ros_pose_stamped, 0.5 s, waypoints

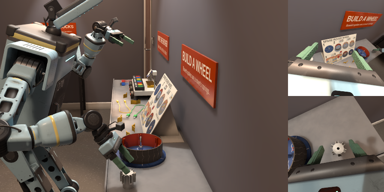R 431 -414 90, 64 -7 -77, -11 -99 0, 81. L 382 400 444, 80 -43 -42, -48 -88 0, 110. Camera 496 -1443 630, -1 96 -27, 100 1 0
right_pose: {position: {x: 0.4311, y: -0.4138, z: 0.0895}, orientation: {x: 0.939, y: -0.051, z: 0.339, w: 0.020}}
right_gripper: {position: 0.0808}
left_pose: {position: {x: 0.3820, y: 0.4002, z: 0.4439}, orientation: {x: 0.816, y: -0.207, z: 0.522, w: 0.132}}
left_gripper: {position: 0.1100}

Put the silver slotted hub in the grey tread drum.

right_pose: {position: {x: 0.4310, y: -0.4155, z: 0.0642}, orientation: {x: 0.939, y: -0.046, z: 0.340, w: 0.018}}
right_gripper: {position: 0.0708}
left_pose: {position: {x: 0.3821, y: 0.4003, z: 0.4439}, orientation: {x: 0.816, y: -0.207, z: 0.523, w: 0.132}}
